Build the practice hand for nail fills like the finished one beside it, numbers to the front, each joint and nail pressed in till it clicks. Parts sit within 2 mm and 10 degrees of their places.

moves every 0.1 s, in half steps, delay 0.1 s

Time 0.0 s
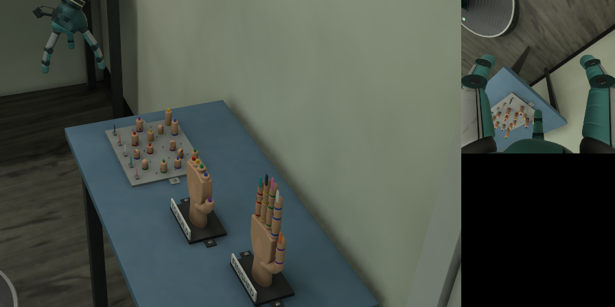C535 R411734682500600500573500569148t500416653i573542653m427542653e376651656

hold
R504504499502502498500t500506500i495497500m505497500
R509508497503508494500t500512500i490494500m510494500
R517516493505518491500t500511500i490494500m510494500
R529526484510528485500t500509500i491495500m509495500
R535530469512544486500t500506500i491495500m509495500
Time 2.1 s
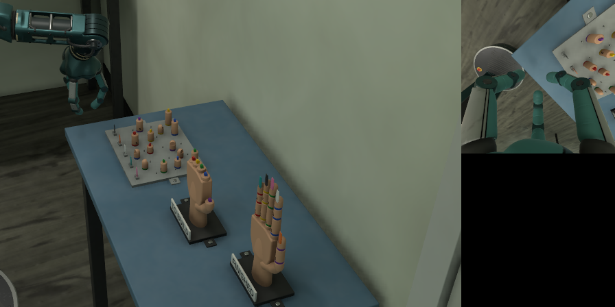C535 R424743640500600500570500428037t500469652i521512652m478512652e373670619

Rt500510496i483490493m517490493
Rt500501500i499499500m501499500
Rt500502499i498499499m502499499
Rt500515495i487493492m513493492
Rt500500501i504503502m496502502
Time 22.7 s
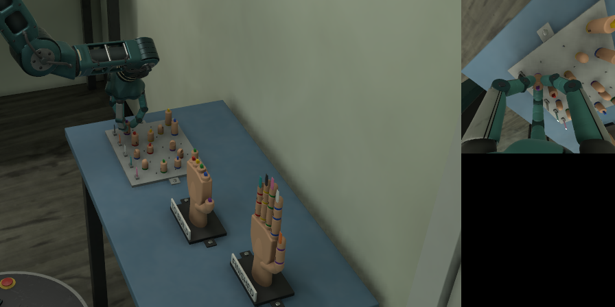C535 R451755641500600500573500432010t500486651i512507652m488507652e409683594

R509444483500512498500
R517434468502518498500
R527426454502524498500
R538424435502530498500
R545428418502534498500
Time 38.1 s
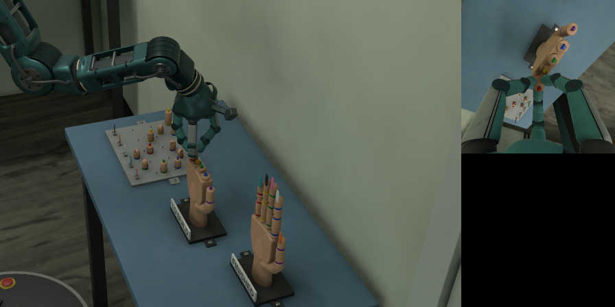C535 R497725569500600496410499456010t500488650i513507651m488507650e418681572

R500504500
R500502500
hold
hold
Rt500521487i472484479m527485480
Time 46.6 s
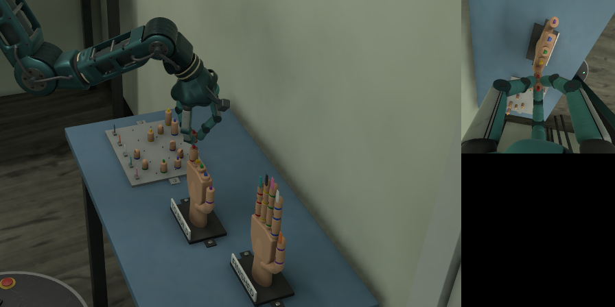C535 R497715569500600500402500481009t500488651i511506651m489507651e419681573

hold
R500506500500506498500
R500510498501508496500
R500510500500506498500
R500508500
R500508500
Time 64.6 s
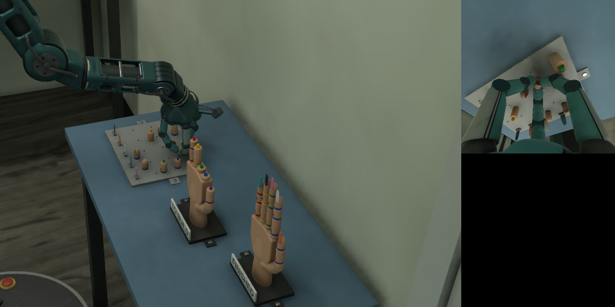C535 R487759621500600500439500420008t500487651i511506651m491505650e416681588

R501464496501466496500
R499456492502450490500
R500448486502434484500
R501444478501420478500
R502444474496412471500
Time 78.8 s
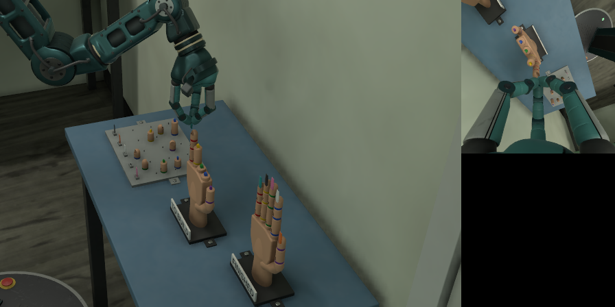C535 R496703569498600501421498561000t500494651i507504652m495503651e426677578

R502510500498506498500t501525482i461480460
R502510500t501525482i461480460
R500510500t501525482i461480460
R500510500t501525482i461480460
R502510500t501525482i461480460
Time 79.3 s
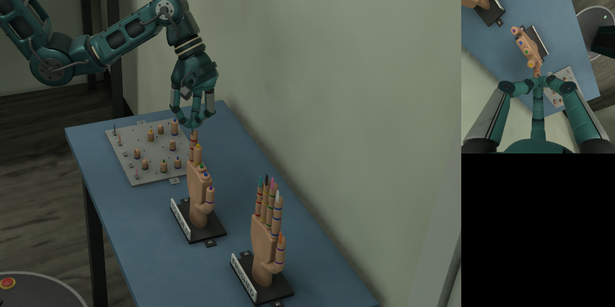C535 R497706569499600500422499563000t500494651i507504652m495503651e424678578

R502508500t501525482i461480459
R500506500t501525482i461480459
R500506500t501525482i461480459
R500506500t501525482i461480459
R500504500t501525482i461480459
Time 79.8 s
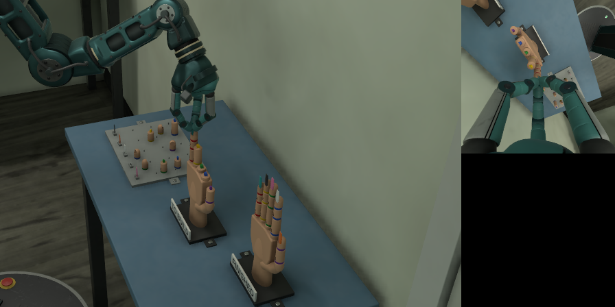C535 R497708569499600500422499563000t500494651i507504652m495503651e424678578

Rt501525482i460480459
Rt501525482i460480459
Rt501525482i460480459
Rt501525482i460480459
Rt501525483i460480459
Rt501525483i460481459
Rt501525483i460481459
R500504500t501525482i460481459
R500508500t501525482i460481459
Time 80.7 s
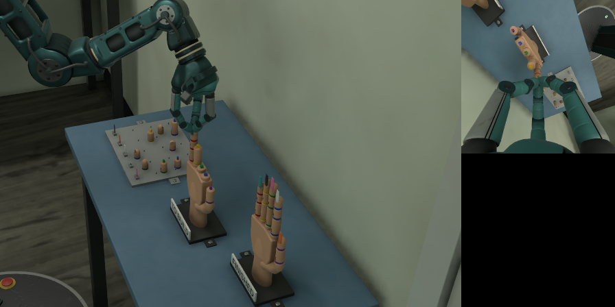C535 R497708569499600500422499563000t500494651i507504652m495503651e424678578

R500514500t501527480i459480455m535480463
R500522500t501530476i456478448m538478456
R500524500t502533473i454476442m540477450
Rt500537467i455474443m541476447
R500518500
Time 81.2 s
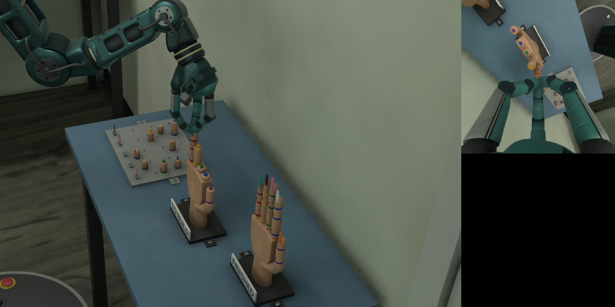C535 R497709569500600500422500563000t500494650i507504652m495503650e423678578

R500510500t500536467
R500506500
R500504500
hold
hold
hold
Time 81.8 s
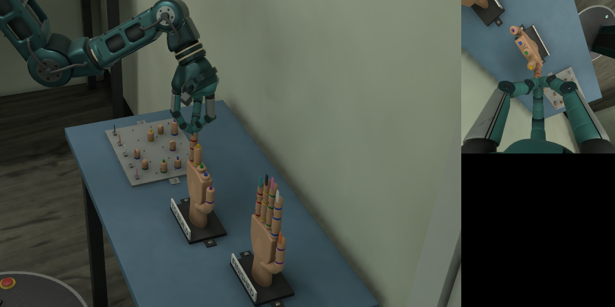C535 R497709569499600500422500563000t500494650i507504652m495503650e424678578

hold
R500502500t500521486i471483477m526485478
R500500500t500500501i499500500m501500500
R500492500t500499500i501500500m499500500
R500484502t500499499
R497472508500498500500t500499499i500500499m499500499
R491466517500496500500t500498499i501500499m499501499
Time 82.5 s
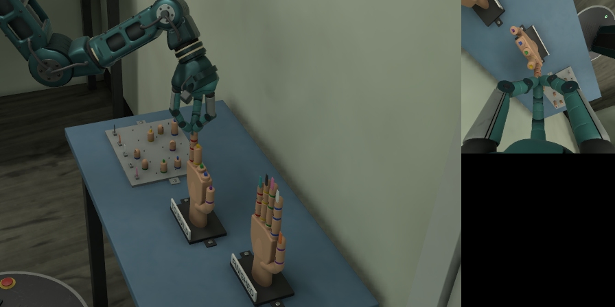C535 R497705569499600500422499563002t500491651i510506653m493504651e425678579

R485476534500492500500t500491500i508504499m492505500
R480490550500490500500t500489501i509505500m490506501
R474502561500488500500
R471512570500484500500t500495501m494503501
R465522582500480500500i502501500m497502501
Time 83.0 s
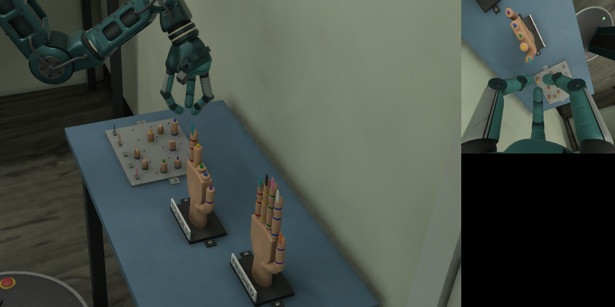C535 R491703583500600499416500554023t500480652i518510652m483510652e420680584

R459532593500476500500t500498501
R456544600502474500500
R458552601502470500500
R458560599502468500500
R459566597502470500500
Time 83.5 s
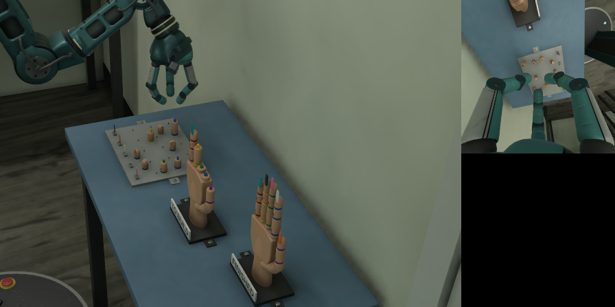C535 R479716610500600499405500530026t500478653i519511652m482511652e408684589

R462572591502470500500
R465576584500470500500
R468580574502474498500
R472580562502478498500
R481572546502480500500
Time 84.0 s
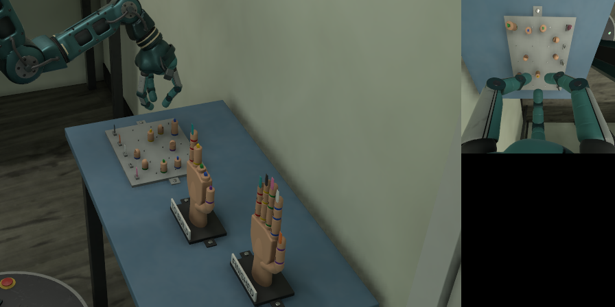C535 R470735630500600499400500506026t500478653i519511652m482511652e401686592

R487564532502484500500
R493554521502490500500
R496546514502492500500
R497540508502494498500
R497534504500494498500
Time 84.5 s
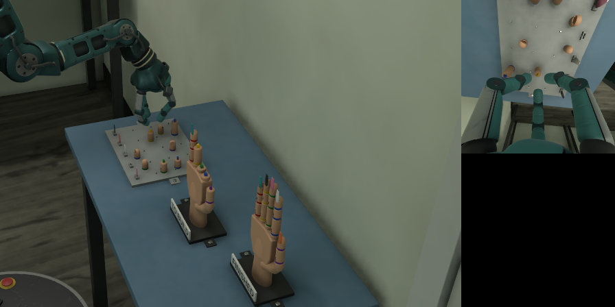C535 R467751638500600500400500494026t500478653i519511652m482511652e401685593

R498522500500496500500
R500508500
R502502500
R500502500
hold
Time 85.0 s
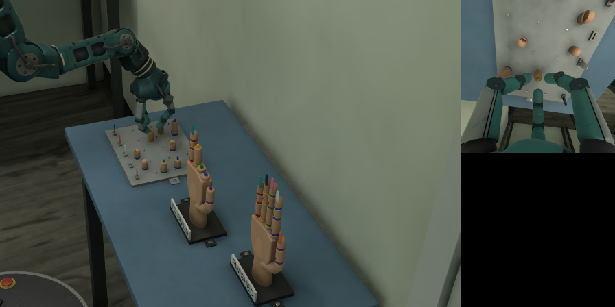C535 R467755638500600500400500492026t500478653i519511652m482511652e401685593

hold
hold
R500510500
R498522500
R498526500
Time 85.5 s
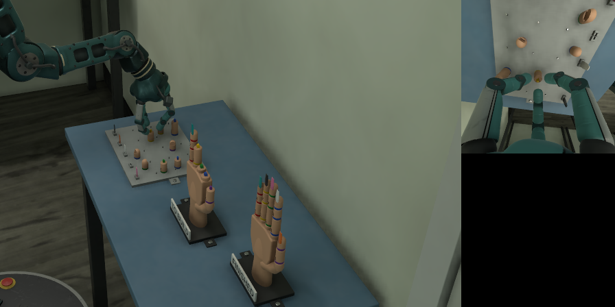C535 R467758638500600500400500492026t500478653i519511652m482511652e401685594

R498524500
R500516500
R502510500
hold
hold
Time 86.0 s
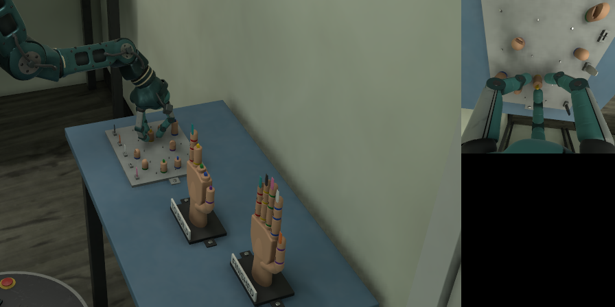C535 R467761638500600500400500492026t500478653i519511652m482511652e402685594

hold
Rt500506500i496497500m504498500
Ri491495500
Rt500506500m504497500
Rt500506500i496497500m505497500
Ri497498500
Rt500508496i490494494m510494495
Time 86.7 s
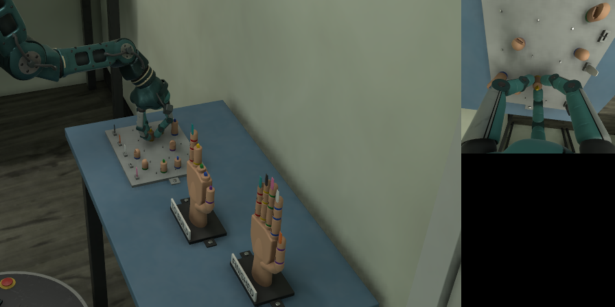C535 R467761638500600500400500492014t500485653i512507653m486508653e402685594

Rt500521486i472484479m526485480
Rt500522486i471484478m528484479
R500496500t500519489i475486482m524486483
R500486500t500520489i474485481m525486482
R498474498502508498500t500520488i474485480m526486481
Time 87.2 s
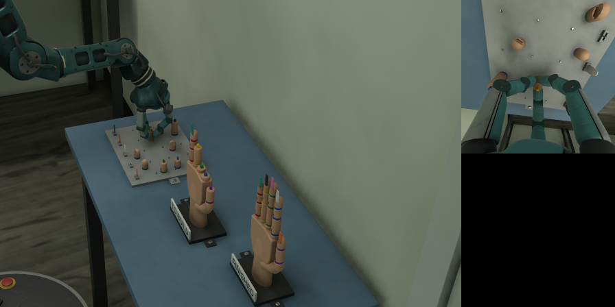C535 R467760638500600500400500492010t500487652i510506652m487507652e402685594

R500466498503520494500
R501458496507534491500
R501448494514550488500
R502440488521566485500t500522487i472484478m528485479
R505436481525578482500t500525484i469482474m531483475
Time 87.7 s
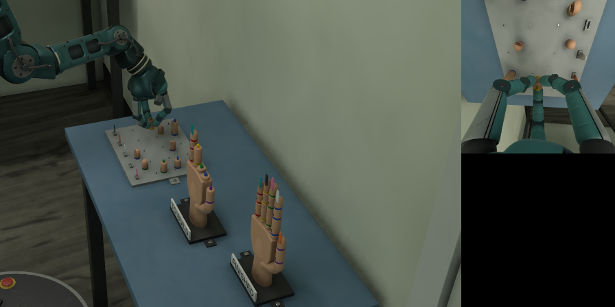C535 R467749637509599507403507524010t500487652i510506652m487507652e397686591

R508434475531586481500t500528482i466480470m534481471
R508438473539588484500t500529480i465480467m535480469
R511442469543586486500i465480468
R513446466544584489500t500528481m535481470
R513450466548582489500
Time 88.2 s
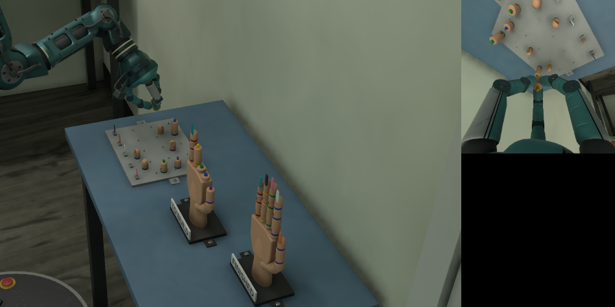C535 R470731630537590523452497588009t500487651i510506652m488507652e393688587

R514454464554582492500t500529480i464480467m536480468
R514456462556580494500
R516456460559576497500
R517460458561574499500
R517462456562574502500
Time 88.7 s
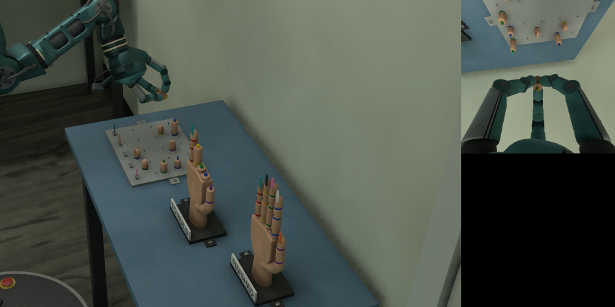C535 R475717618564572529527444579009t500487651i510506652m488507652e391688582

R519462456564572504500
R519464454566570506500
R519466452568568508500
R521466453567568510500
R522468451567568512500
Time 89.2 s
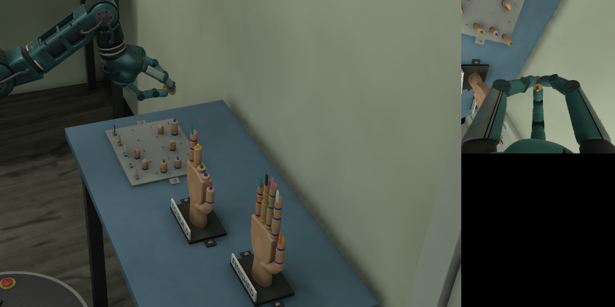C535 R481707605577560522562421501009t500487651i510506652m488507652e391688579

R524470449566568516500
R524470447566568520500
R524472447565570522500
R527474445561572526500
R527478443558572529500
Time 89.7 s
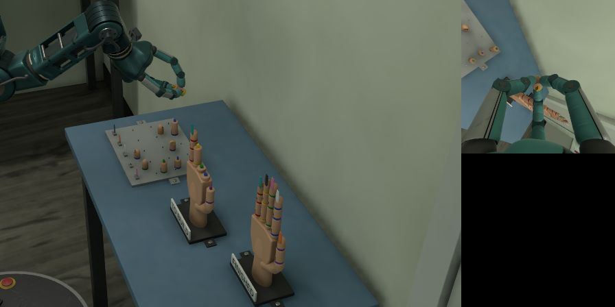C535 R488699590574566508547458422009t500487651i510506652m488507652e397687576

R527482441553572535500t500527482i466481470m534482471
R527484441549574538500t500522487i471484478m529485478
R530488440542576541500t500520488i473485480m527486480
R530496440537576546500i473485479m528486480
R529504444531570547500t500521488m528486480
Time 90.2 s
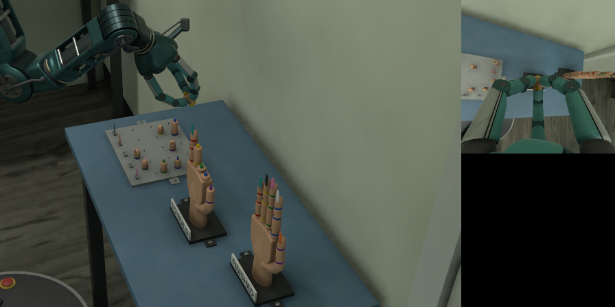C535 R494696575551586499493502400009t500487652i510506652m487507652e413683570

R526514451523564546500m528486479
R520522461516556541500t500523486i471483477m530485477
R514526472512546538500t500526484i468482473m533483473
R509528483509536532500t500528481i465480468m535481469
R505526493504528525500t500527482i466481470m535482470
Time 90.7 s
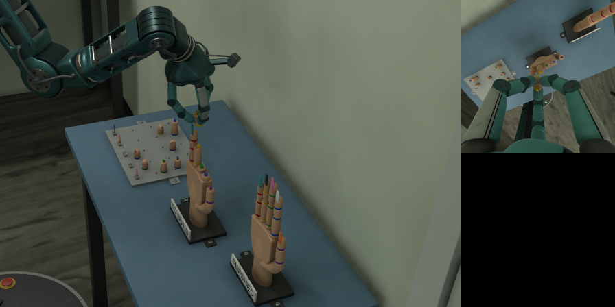C535 R499702564508600500438505421009t500487652i510506652m488507652e427675565

R502526498502518516500t500524485i469482475m531484475
R500528500501508508500t500521488i473485480m528486480
R500526500i473484479m528486479
R500516500m528486479
R500506500m528486479
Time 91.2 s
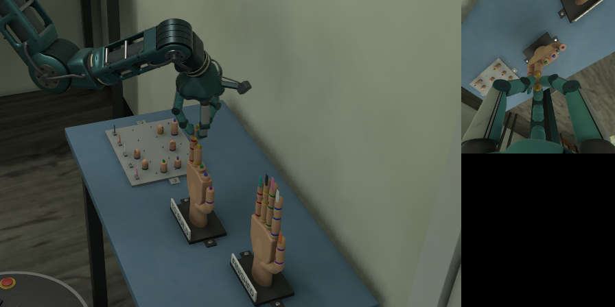C535 R500709563500600500432500427009t500487652i510506652m488507652e428675566

R500502500m528486479
R500502500m528486479
Rm528486479
Rm528486479
Rm528486480
Rm528486480
Rm528487480
Rm528487480
R500500500500506500500m528487480
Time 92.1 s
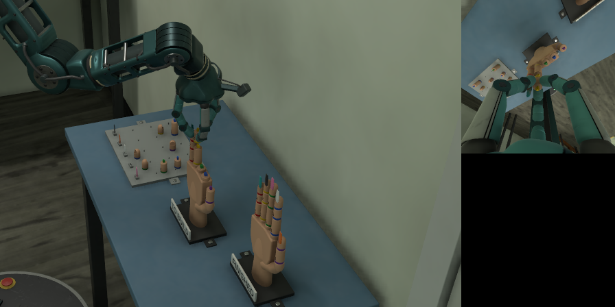C535 R500709563500600500432500427009t500487652i510506652m488507652e428675566

R500502498500516500500m528487480
R500504498498518500500m528487480
R500504500498514500500m528487480
R500504500500508500500m528487480
R500506500t501521488m528487480
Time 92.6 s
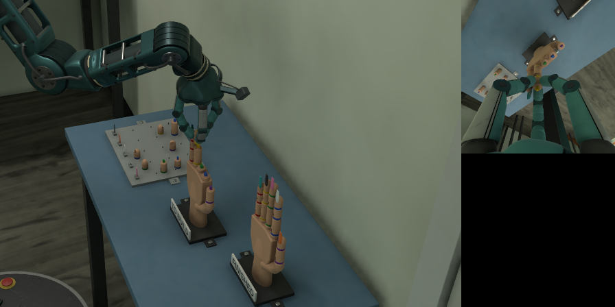C535 R500710563500600500423500436009t500487652i510506652m488507652e426676567

R500508500i473485480m528487480
R500508500m528487480
R500510500m528487480
R498516500t501523486i470483476m531485476
R498522500t501526483i467481472m534483472
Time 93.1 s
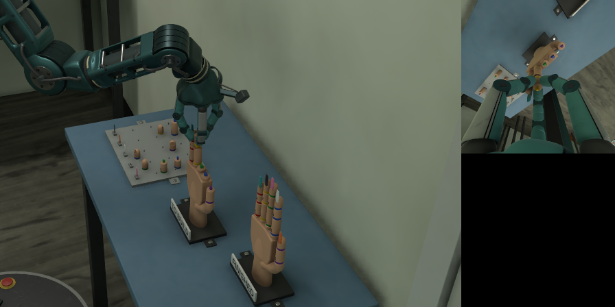C535 R500711563500600500423500436009t500487652i510506652m488507652e426676567

R498528500t501529480i464480467m537481467
R498532500i464479466m537481467
R498532500t500531478i463478464m537479466
R498518500t500532477i462478462m538478464
R498508500t500533476i461477460m539477462
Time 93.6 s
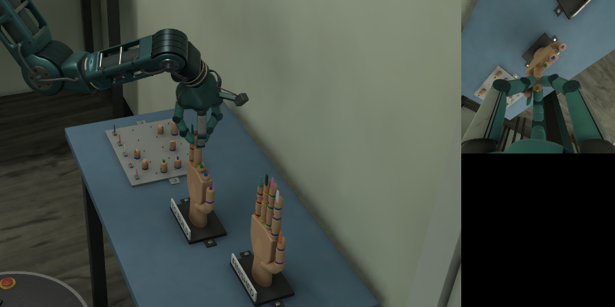C535 R500713563501600500423501436009t500487651i510506651m488507651e425677567

R498504500t500533475i460477459m539477461
R498502500
hold
hold
Rt500518489i477486483m523487484
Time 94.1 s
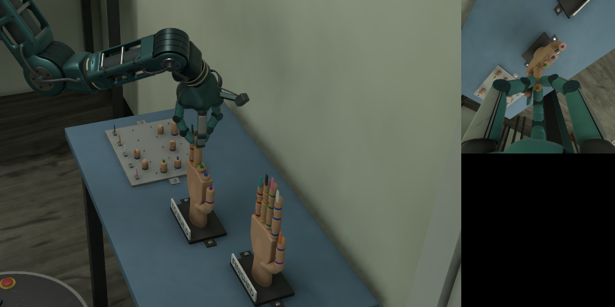C535 R500713563500600500423500436009t500487651i510506651m488507651e425677567

R500500500t500501500i499500500m501500500
R500498500t500499500i501500500m499500500
R500496500t500499500i501501500m499500500
R498490500t500499499i501500499m499500499
R500478500t500498499i501501499m499501499
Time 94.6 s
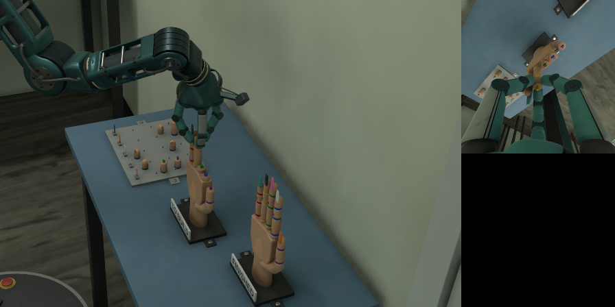C535 R500712563500600500423500436015t500484652i513507652m486508652e426676567

R500466500t500494500i506504500m495503500
R499458504t500493501i507504501
R500450512500498500500t500496501
R500448526
R497464548500496500500
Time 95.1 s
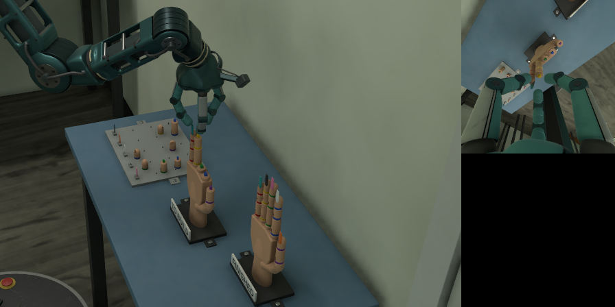C535 R499699567500600500424500435027t500478652i519511652m481511652e429674567

R496484568500496500500m500500501
R495510584500494500500
R496532594500494500500
R495556598500494500500
R496574594500492500500
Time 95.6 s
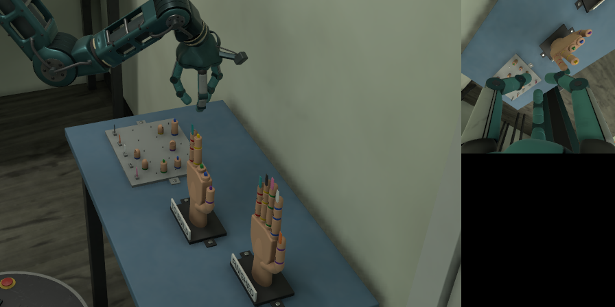C535 R498707592500600499428499431028t500478652i519511652m481511653e426677577

R493590586502492500500
R495596574502492500500
R497598560502492498500
R497596546500492498500
R497586532500494498500
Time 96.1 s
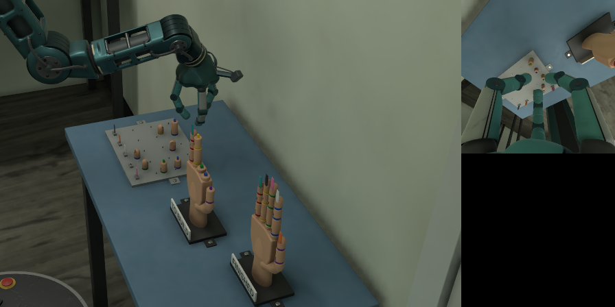C535 R497731608499600499433499426027t500478652i519511652m481511653e420680584

R499574520502496498500
R500560512
R501550508500498500500
R501540504
R500532502500498498500
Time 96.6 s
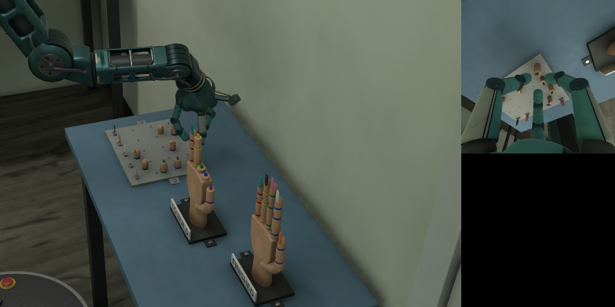C535 R497748612499600499435499424027t500478652i519511652m481511653e422679585

R498520500
R498510500
R500504500
hold
hold
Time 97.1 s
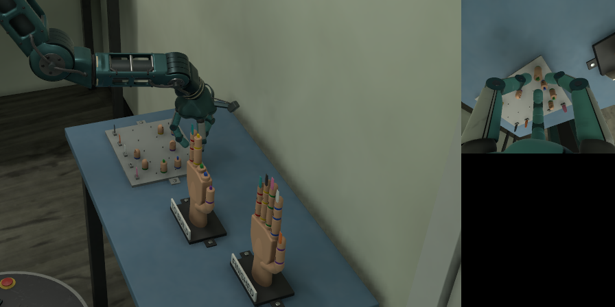C535 R497750612500600500435500424027t500478652i519511652m481511653e422679585

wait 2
R500512498
R500522498
R500526500502500500500
R500524500
R500516500500500500500
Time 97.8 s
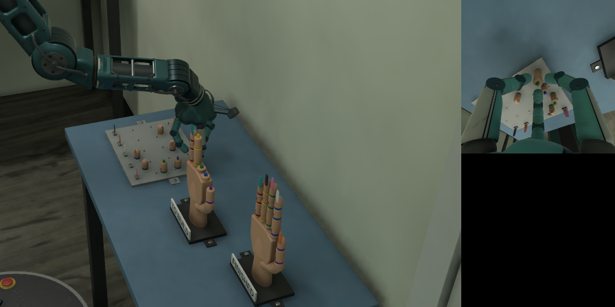C535 R497755612500600500435500424027t500478652i519511652m481511653e423678585

R500508500
R500504500
R500502500
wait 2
Rt500502500i498499500m503498500
Rt500508500i493496500m505497500
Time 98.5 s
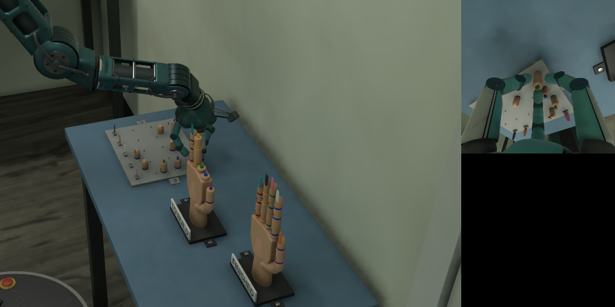C535 R497757612500600500435500424025t500479652i519511652m482510653e424678586

Ri491495500
Rt500505500i495497500m505497500
Rt500502500
Rt500512494i485492491m516491491
Rt500522486i473484479m528484479
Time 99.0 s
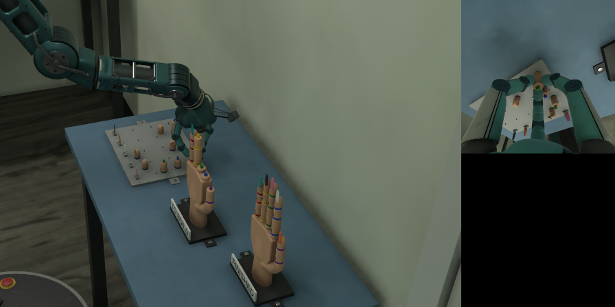C535 R497757612500600500435500424014t500485653i513508653m486508653e424678586

Rt500522487i472484479m528484479
Rt500520488i475485481m526485481
R500490500t500521487i473484479m528484479
R500480500i472484478m528484478
R500468500t500522486m529483477
